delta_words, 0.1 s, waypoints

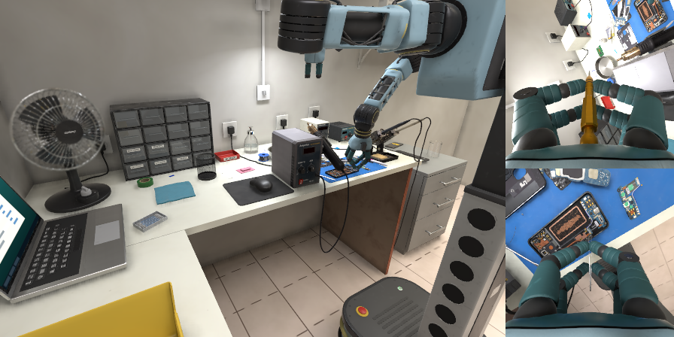R 425 407 1006, 2 98 21, 100 0 -9, 0, tips 19 -7 130, 19 6 130, -19 9 131, -19 -7 131. L 218 44 1005, 12 72 68, -12 69 -71, 4, tips 19 10 109, 19 -11 109, -19 -6 108, -19 6 108. Base. Camera 1214, -1 39 92, 100 2 0

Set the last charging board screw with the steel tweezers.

R right 1 down 1 tipaway 0t500502499i500497499m500495498r500505498 L right 0 close 4t500494496i502508494m500505496r500496496 B500500499
